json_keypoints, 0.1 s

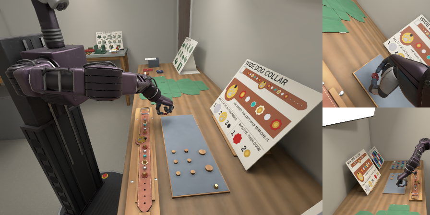R 451 121 925, 1 0 -100, 80 60 1, 8, tips 14 24 90, 15 54 92, 5 36 57, -8 34 51, -18 34 46. Camera 642 -545 1339, -26 84 -48, 96 28 -4
{"arm": {"points": [450.1, 120.8, 1044.7, 439.5, 112.6, 924.6, 462.3, 129.6, 924.8], "thumb": [14.3, 23.9, 90.4], "index": [14.6, 53.6, 91.6], "middle": [5.1, 36.4, 57.4], "ring": [-7.9, 34.4, 51.1], "little": [-18.0, 34.1, 46.3]}}

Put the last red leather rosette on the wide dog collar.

{"arm": {"points": [398.4, 112.0, 1043.4, 388.6, 102.9, 923.5, 408.1, 119.6, 923.4], "thumb": [14.4, 26.3, 90.0], "index": [15.1, 52.0, 91.5], "middle": [5.1, 36.4, 57.3], "ring": [-7.9, 34.5, 51.0], "little": [-17.9, 34.1, 46.2]}}
